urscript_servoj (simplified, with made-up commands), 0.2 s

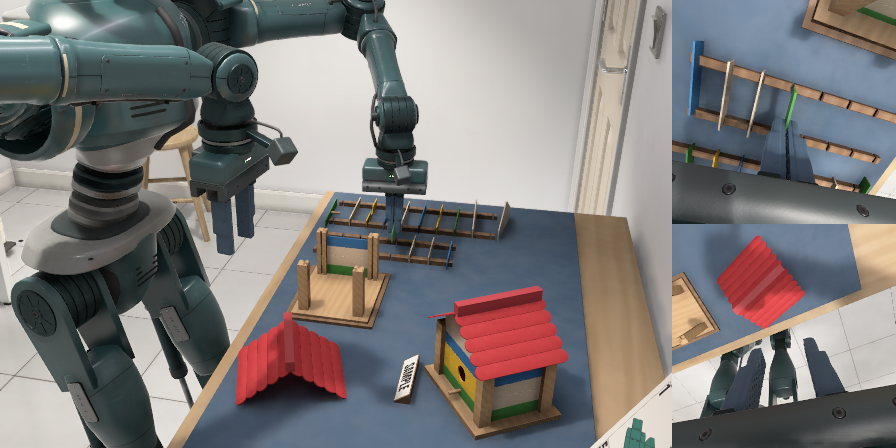R joints 126 54 -120 126 -73 79 -115, 356 -211 1079, 0 0 -100, 0 -100 0, 40. L joints 91 51 -115 110 -98 68 -17, 417 232 904, 1 1 -100, -97 -23 -1, 1. Torso joints 456. Base. Camera 813 -945 1513, -36 82 -44, 92 39 -1
right: servoj([2.2017, 0.9448, -2.0913, 2.2014, -1.2727, 1.3774, -2.0090])
right: rq_move(163)
left: servoj([1.5969, 0.8918, -2.0010, 1.9114, -1.7078, 1.1833, -0.2901])
left: rq_move(253)
set_torso([0.456])
set_base([0.000, 0.000, 0.0000])

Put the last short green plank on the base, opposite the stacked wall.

right: servoj([2.2042, 0.9450, -2.0893, 2.2013, -1.2703, 1.3799, -2.0097])
left: servoj([1.6549, 0.9159, -1.9599, 1.9510, -1.6536, 1.2566, -0.1436])
left: rq_move(255)
set_base([0.000, 0.000, 0.0001])
